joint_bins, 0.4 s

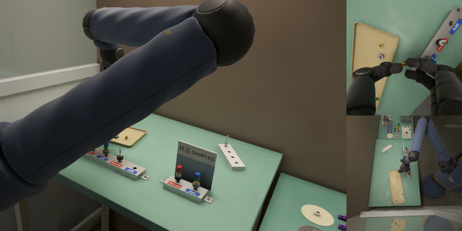R joints 6 123 6 124 -80 33 -31, 490 -555 85, 2 0 -100, -93 36 -2, 5, tips 0 -15 158, 15 13 160, -15 12 159. Torso joints 432. Base. Camera -394 -479 501, 88 -30 -37, -28 -95 9

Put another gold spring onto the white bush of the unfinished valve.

174 149 80 152 149 137 187 7 128 128 128 128 128 128 128 128 128 128 128 128 128
